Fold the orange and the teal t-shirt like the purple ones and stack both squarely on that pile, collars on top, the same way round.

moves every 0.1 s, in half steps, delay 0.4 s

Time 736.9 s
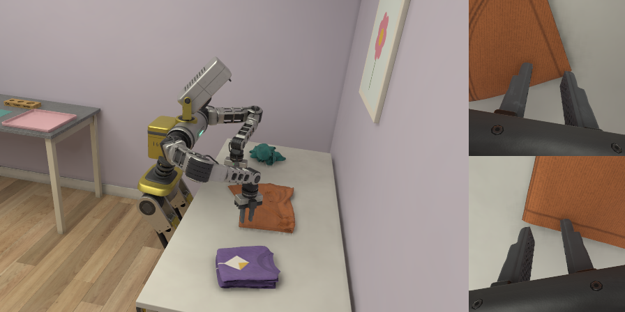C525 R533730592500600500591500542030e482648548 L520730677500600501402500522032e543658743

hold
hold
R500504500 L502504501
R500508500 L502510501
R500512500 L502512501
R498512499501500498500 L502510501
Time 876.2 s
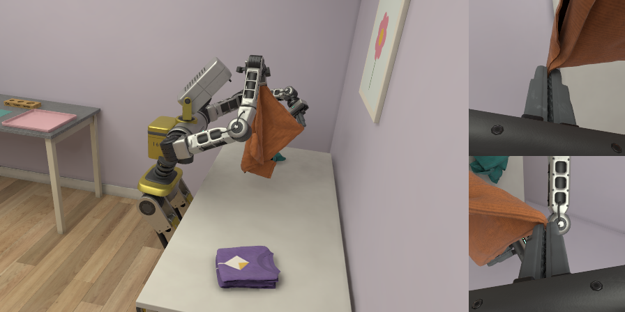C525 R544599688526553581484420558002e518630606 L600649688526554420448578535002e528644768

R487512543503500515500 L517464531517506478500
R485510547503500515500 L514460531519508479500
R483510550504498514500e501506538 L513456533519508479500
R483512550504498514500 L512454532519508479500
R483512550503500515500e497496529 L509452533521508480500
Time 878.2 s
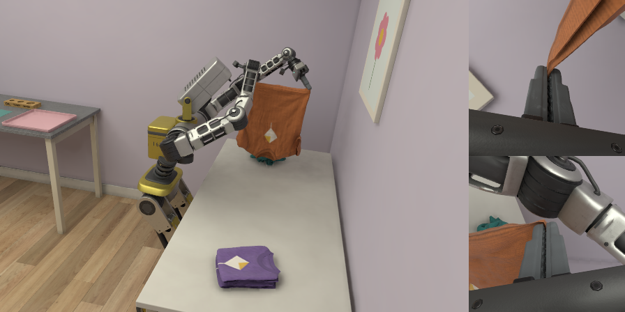C525 R530609731500551586520416550002e515625628 L606609716551567446511557581002e525621756

hold
hold
hold
hold
hold
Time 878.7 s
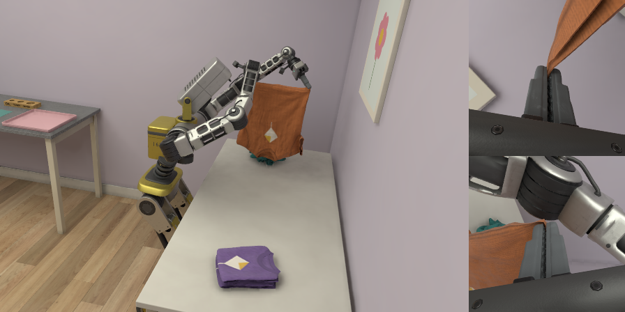C525 R530609731500550587520415549002e514625628 L606609716551567446511557581002e525620756

hold
hold
hold
hold
hold
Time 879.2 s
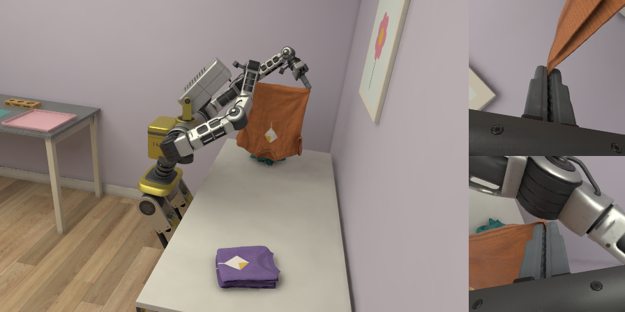C525 R530609731500550587520415549002e514625628 L606609716551567446511557581002e525620756

hold
hold
hold
hold
hold
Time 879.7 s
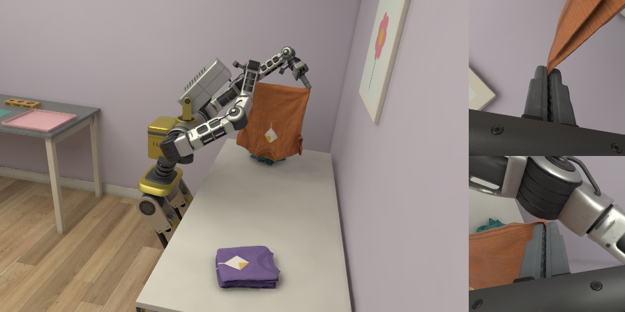C525 R530609731500550587520415549002e514625628 L606609716551567446511557581002e525620756

hold
hold
hold
hold
hold
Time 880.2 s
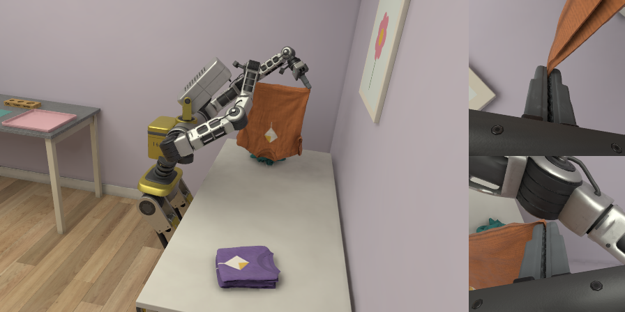C525 R530609731500550587520415549002e514625628 L606609716551567446511557581002e525620756

hold
hold
hold
hold
hold
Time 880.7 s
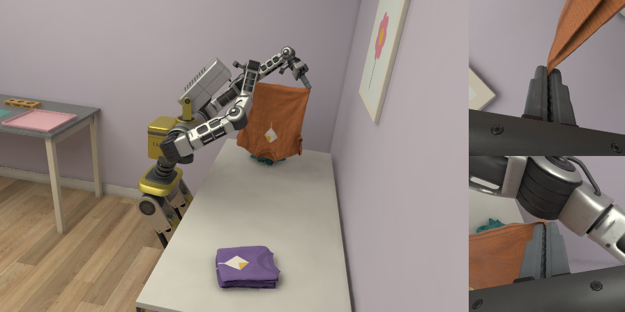C525 R530609731500550587520415549002e514625628 L606609716551567446511557581002e525620756

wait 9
R505502499 L507502500501500498500
R511504497 L514504496500500496500
R515506495499502502500 L520508493501498494500
R517508494 L523510492500498493500
R520510489502502501500 L525512489498498492500
R522514485502504501500 L527514485499496490500
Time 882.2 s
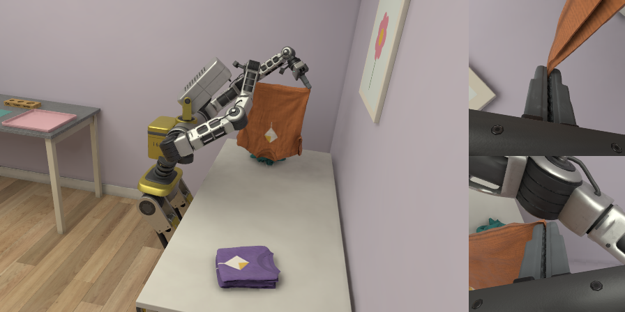C525 R530609731500550587520415549002e514625628 L607609716552567446512557581002e525620756

R520516481 L525518480500496488500
R516520479499502502500 L520522477500496488500
R508526474498504503500 L512526475502496489500
R499530469497504505500 L502528469504498493500
R490532457493504508500 L492532461506500497500
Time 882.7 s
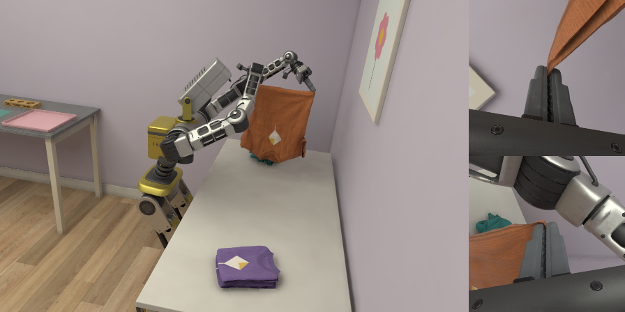C525 R536612729501550587522415548002e516627626 L613612713557563447514556581002e527623756

R485536450491504511500 L488538449509500501500
R481540441490504513500 L484542440511502504500e503494490
R477542436488504514500 L480542435512502507500
R477542436487506515500 L477542436511502509500
R478544439486506517500 L478544439513504510500
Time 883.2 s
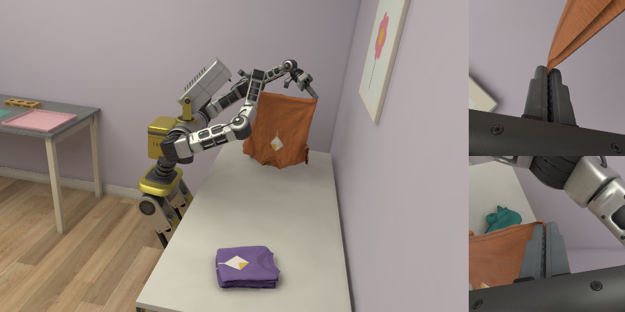C525 R537619721503552585527417550002e519632617 L615619705563560450516553583002e527627760

R479546444487506515500 L480546442513504510500
R478546446488508516500 L480546447511504509500
R476546449488510516500 L478548450509504508500
R475548451488510516500 L476548449509504508500
R473550450488510516500 L475550451510502506500
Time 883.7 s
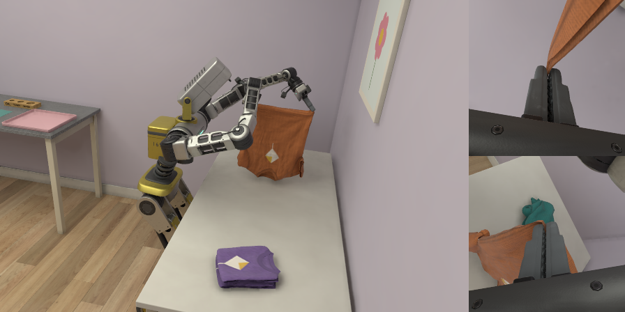C525 R531631704500561579540427556002e520637601 L609631688558569456514545588002e529626755

R473550450487512518500 L475552451510502506500
R472552452488514516500 L472552452509504505500
R472552452488514516500 L472552452507504504500e508496474
R472552452488514516500 L474554453507504504500
R474554453488514516500 L474552453507504504500
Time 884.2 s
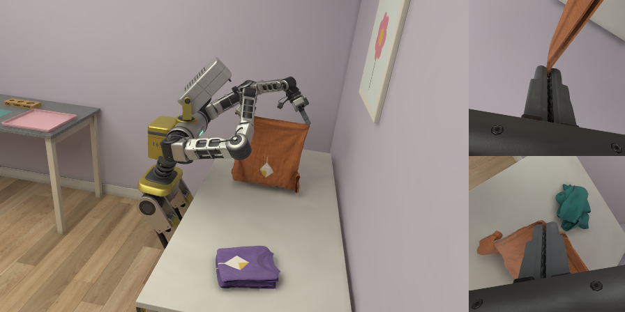C525 R525644690497569572555440558002e517642588 L603644674551577462514536592002e532626749

R476554454488516516500e476510458 L477554452507504504500
R477554452488516516500 L479554453505502503500
R479554453488516516500 L479556453505502503500
R481554452487516515500 L481556452505504503500
R484554452487516515500 L484554452506504501500
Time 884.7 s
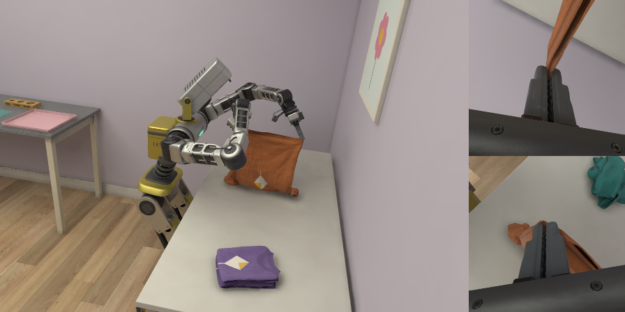C525 R517658677496576565571456555002e512647576 L595659661546582466516530594002e535626742

R484556452486516517500 L486554453
R484556452486518517500 L487556451504502500500
R487556451487518515500 L489558452503502502500
R489556452487518515500 L489558452504502500500
R489558452484518516500 L488558454504502500500
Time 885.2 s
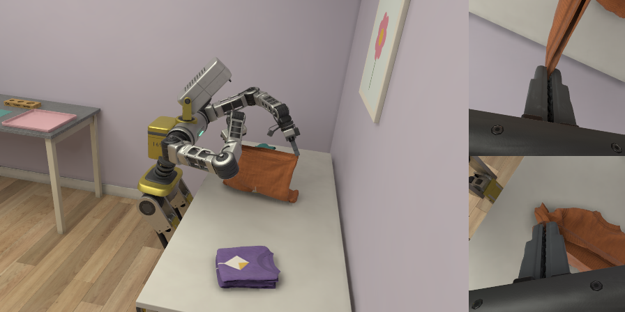C525 R512674664494582557584474547002e505651565 L590674648543585469518525595002e538629732

R487558451485518514500 L488558454
R489558452485518514500 L488558454503502499500
R489558452485518514500e469512478 L489558452
R489558452484518512500e469506478 L490558453503502499500
R489556452484518512500 L490556453504502498500
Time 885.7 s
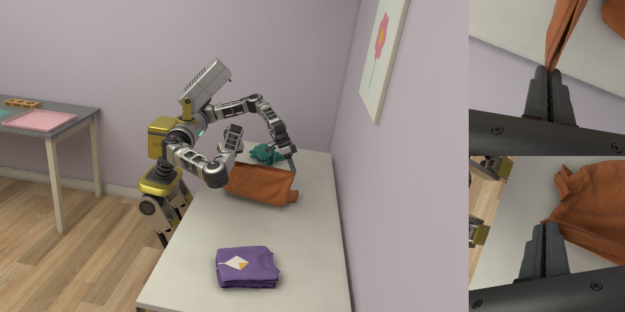C525 R508689650490588547594493534002e497657556 L586690635542586472519522596002e541635719

R490554453484518512500 L490554453
R490552453485516510500 L490552453502500497500
R490552453484516507500 L490554453500502496500
R491552451484518507500 L490552453500502496500
R490550453484518507500 L490550453500502496500
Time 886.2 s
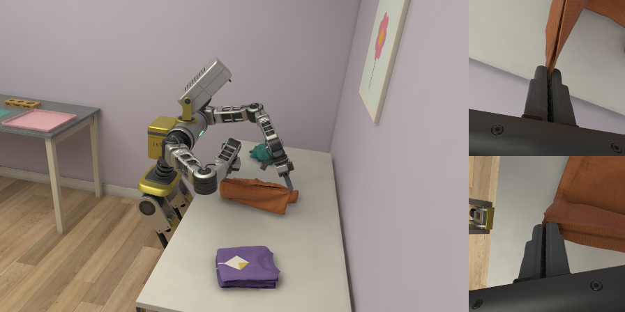C525 R504705637486592537598509517002e487661550 L583706622542587474521519596002e541643705

R491546456485516505500 L491546456500502496500
R491540460486514504500 L492540461
R493534464489512503500 L494536466499500497500
R495530469491512504500 L494532471500502496500
R496526475491510504500 L494526474
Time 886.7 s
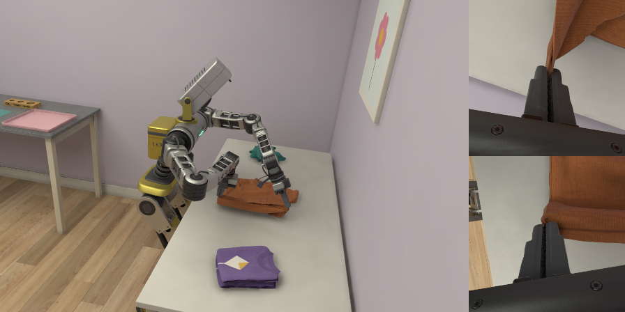C525 R502720624483595526598518499002e478665546 L580720609545586474523517596002e537654690

R496522479492508502500 L496520479499500497500
R496518484495506501500 L497516485e488530484
R498512487496504502500 L498512487e491534492
R500506493 L500508496
L501504498
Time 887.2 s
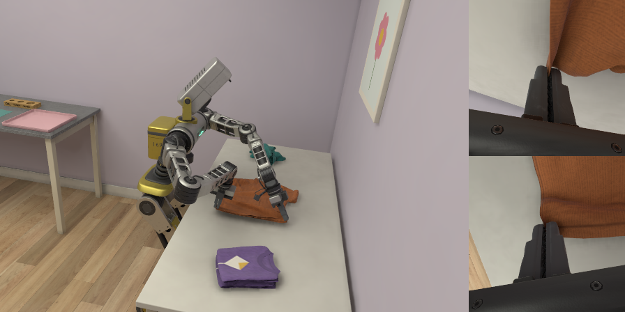C525 R500729615482597518597521485002e473667544 L578730600547584473524517596002e531662680

hold
hold
hold
hold
hold
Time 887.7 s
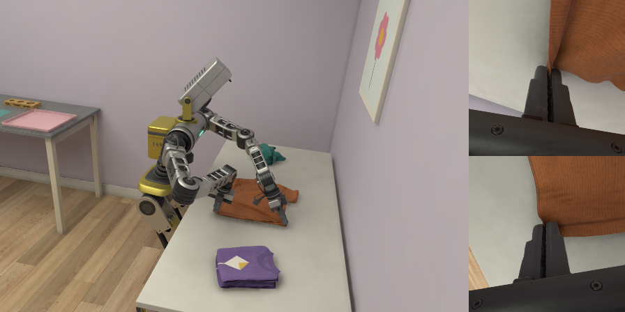C525 R499732612481597516596521482002e471668543 L578733597547584473524517596002e529668678

R499498495 L500498493497502501500
R499498486 L498494483493504500500
R498496476500502500500 L495494472487504502500e496516502
R496496470501502498500 L495494465483506502500e496524502
R496496467 L495496465480506502500e498520499
R495498469 L494496466480506502500e498514503
R495500472497500501500 L495498469480506502500
R495502472496500502500 L495500472480506502500
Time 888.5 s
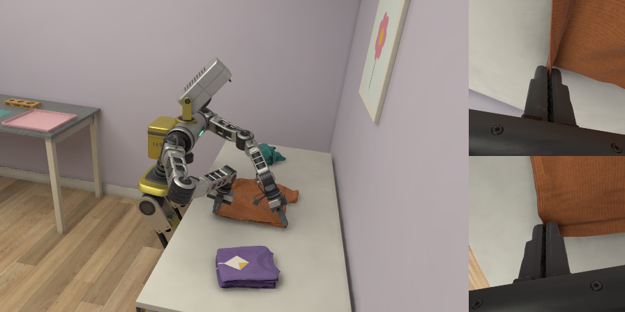C525 R499731608482597516596521481002e468667542 L577732593545582466526524593002e529669678

R494506474495500504500 L494506474480506502500
R493506475495500504500 L496506475481504501500
R497506482 L497506482486504501500
R498504487499500502500 L498504487490502501500
hold
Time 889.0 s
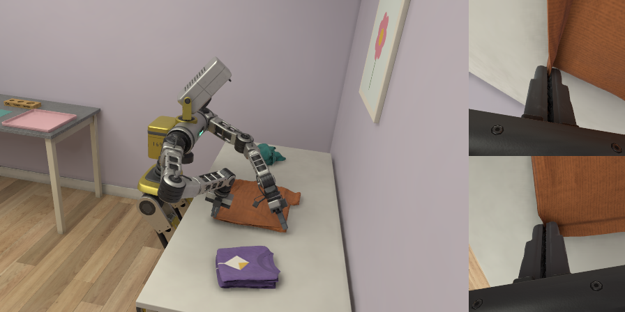C525 R497731600481597515596521481002e459665541 L575731584541576449530541586002e528674678

R499502497
L498500499
hold
hold
hold
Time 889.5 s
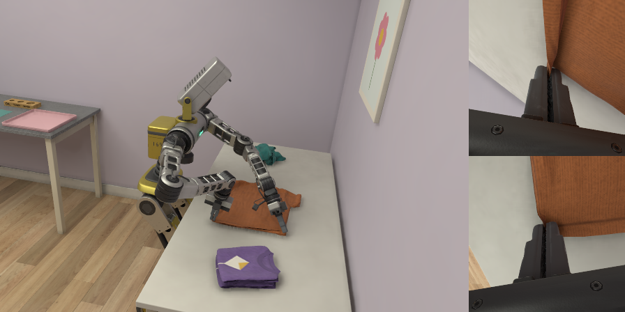C525 R497732597480597513596523481002e457665540 L575732581539571441532549581002e527677678

hold
L501490498500500500527
L500480496
L500476496
L501478498
L503478499
L501478498
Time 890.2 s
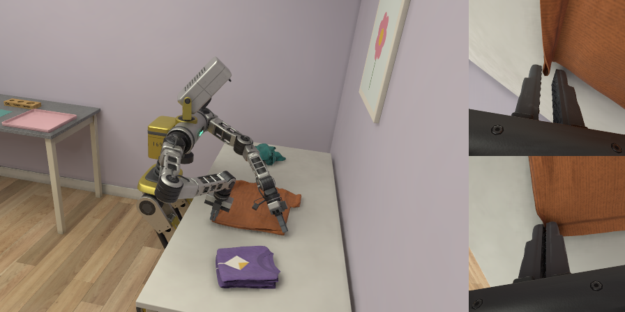C525 R497732596480597513596523481002e457665540 L575731580539571441532549581028e528677678

L496476502500498504500
L494472510500496507500
L490464517501494510500
L484456523503490511500
L482450531503488515500
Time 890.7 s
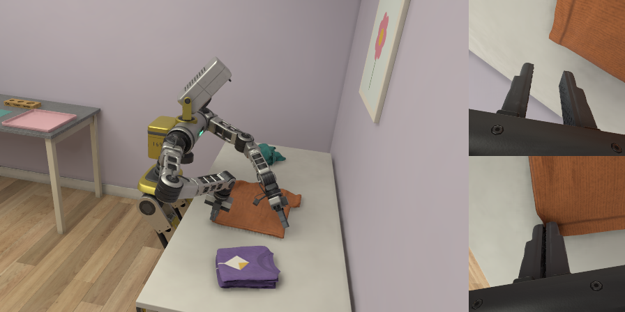C525 R497732596480597513596523481002e457665540 L575725580539571442531549581029e529673678

L477448540503486518500
L471456550504480521500
L464464558504476521500
L462472566504474521500
L461474572504474521500
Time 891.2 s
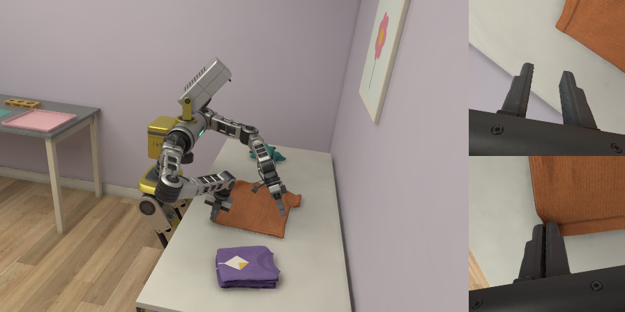C525 R497732596480597513596523481002e457665540 L571713586536576446519551584029e534666685

L458478577504474521500
L456480581506474522500
L455484582506472522500
L455486582504472521500
L453490581504474521500
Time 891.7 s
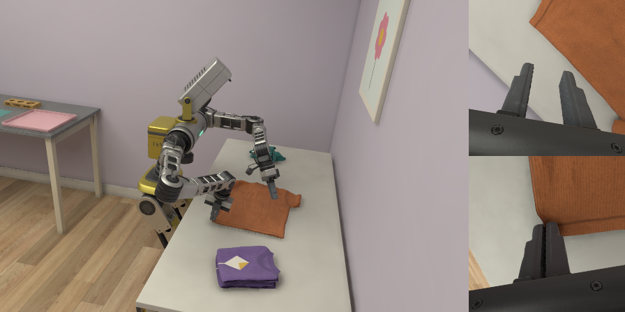C525 R497732596480597513596523481002e457665540 L561704604532584457489549587029e541657698

L453490581506474522500
L455494578506472522500
L455498574506472522500
L455500571507472520500
L457504567509472517500
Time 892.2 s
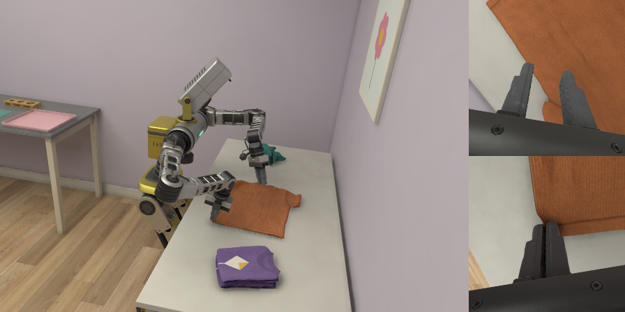C525 R497732596480597513596523481002e457665540 L549700626524591467459540582029e544653714

L458506566510470515500
L460508565510470515500
L459508564511470513500
L460510562511470513500
L461512560511470513500
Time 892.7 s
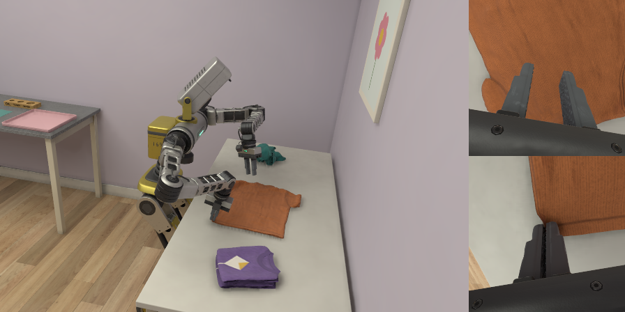C525 R497732596480597513596523481002e457665540 L537699646516596479433526570029e545651727

L460516558511472513500
L463516552509474512500
L468516544508476509500
L475514536507480508500
L479514529505484507500
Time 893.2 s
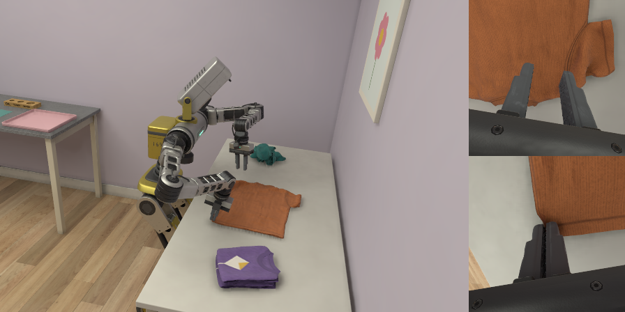C525 R497732596480597513596523481002e457665540 L526702663508599491414512549029e544651736

L483512522505488507500
L487508515504492505500
L493504508
L498500503500498500500
hold
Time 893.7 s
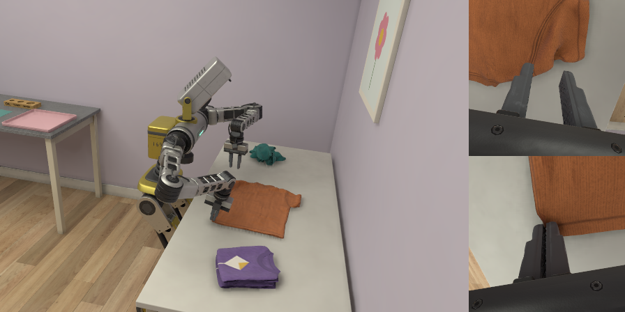C525 R497732597480597513596523481002e457665540 L519706674501600498405502532029e543653743

hold
L488528500500494500495
L477560503500488500500
L469576505500486500500
L466578506500486500500
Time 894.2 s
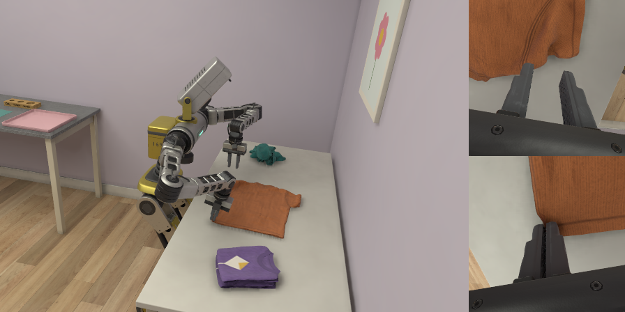C525 R497732596480597513596523481002e457665540 L517707676500600500404500529029e542654744

L469576505500486500500
L472566505500488500500
L484538504500492500500
hold
L500500500
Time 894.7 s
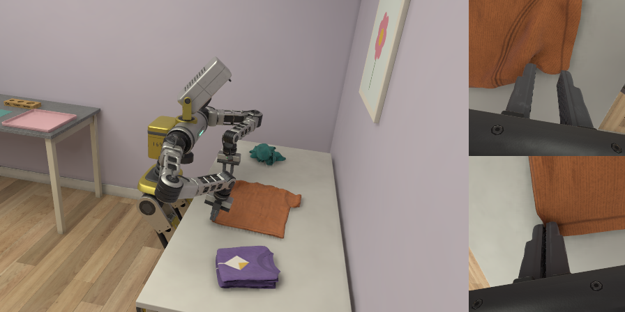C525 R497732596480597513596523481002e457665540 L510724677500600500402500518024e543663742

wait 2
L501506498
L503512499
L502516501
L502516501e500502500
L502514501
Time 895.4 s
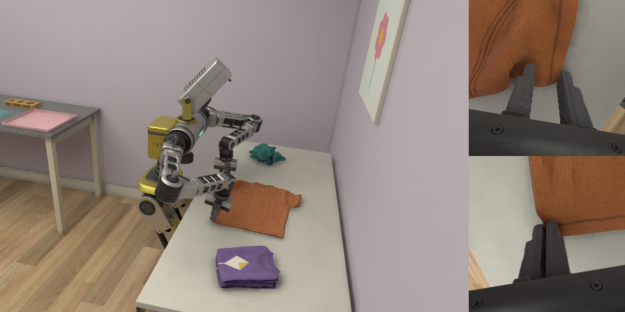C525 R497732596480597513596523481002e457665540 L508731677500600500401500513024e543669740

L502512501
L500508500
L500504500502500501500
hold
hold
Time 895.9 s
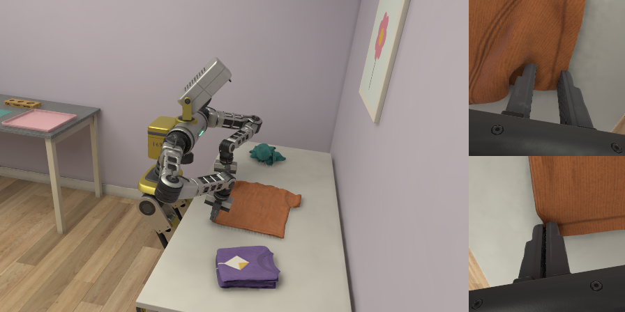C525 R497732596480597513596523481002e457665540 L508735677500600500401500513024e543670740

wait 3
L500502500
hold
L500502500
L500502500
hold
hold
L500502500500500500490
L500502500500500500490
L500502500500500500490
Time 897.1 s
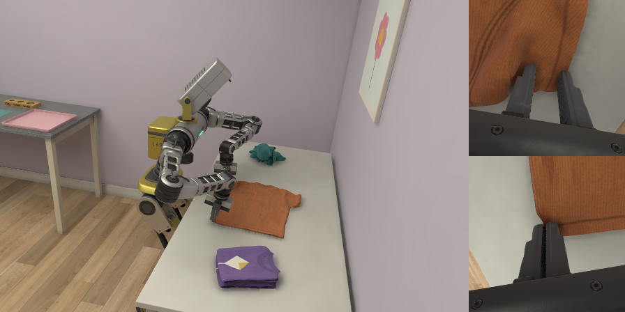C525 R497732596480597513596523481002e457665540 L508736678500600501401500513024e543671740

L500502500500500500493
L500502500500500500493
L500504500500500500493
hold
L500502500500500500495
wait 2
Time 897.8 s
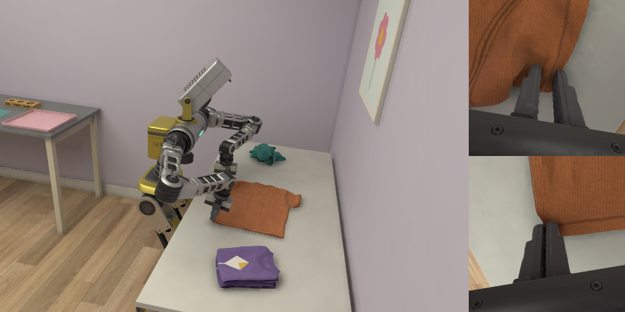C525 R497732596480597513596523481002e457665540 L508736677500600501401500513014e543671740

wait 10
L497498501499498502500
L492494502499494506500
L487488502498490511500
L485486503497488512500
L485488503498486511500
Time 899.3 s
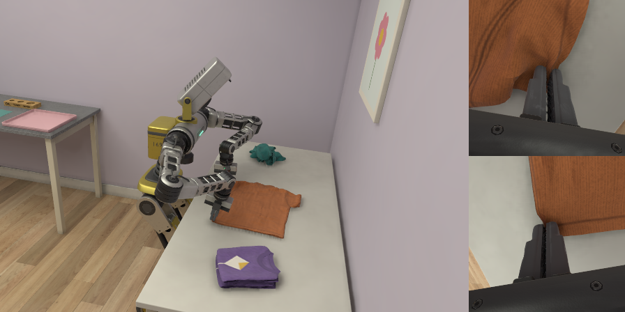C525 R497732596480597513596523481002e457665540 L508736677500600501401500513004e543671740

L483492502501484510500
L483496502503484511500
L483498502500484512500
L481498501500484512500
L479498500500484512500
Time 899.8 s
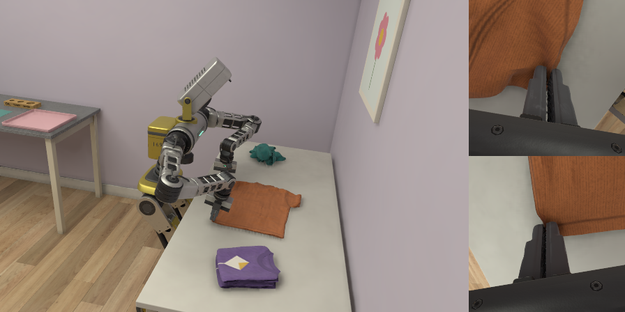C525 R497732597480597513596523481002e457665540 L505733678492600499400492504004e542671743

L480498498501484510500
L480498498501484510500
L485500498502488508500
L489500498500492507500
hold
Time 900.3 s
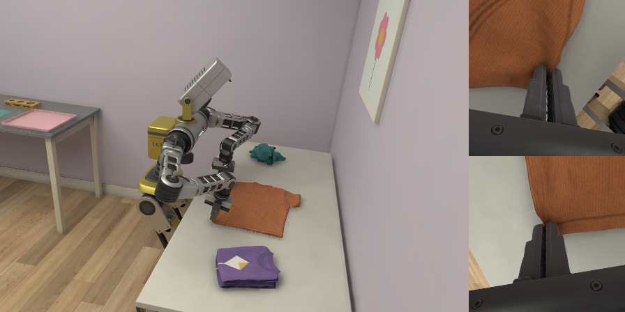C525 R497732596480597513596523481002e457665540 L500732678482598498402481489004e541674745

hold
hold
hold
hold
hold
